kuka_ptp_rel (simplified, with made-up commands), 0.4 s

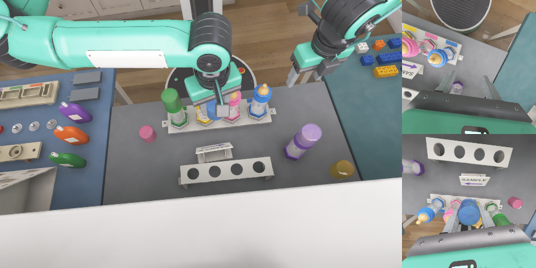R joints 73 20 -88 101 -106 89 -114, 517 -7 193, 0 0 -100, 26 -96 0, 46. L joints 100 49 -124 120 86 -64 -103, 460 236 182, -7 -2 -100, -15 99 -1, 65. Torso joints 686. Base. Camera 792 -22 672, -39 -5 -92, 9 99 -9

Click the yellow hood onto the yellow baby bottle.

R: PTP_REL {A1 0.77, A2 -13.53, A3 -0.13, A4 -3.43, A5 0.46, A6 2.78, A7 9.72}
R: GRIP(40.3)
L: PTP_REL {A1 -6.69, A2 2.72, A3 2.12, A4 -16.78, A5 6.14, A6 5.69, A7 22.49}
SET_torso({t1 2.2})
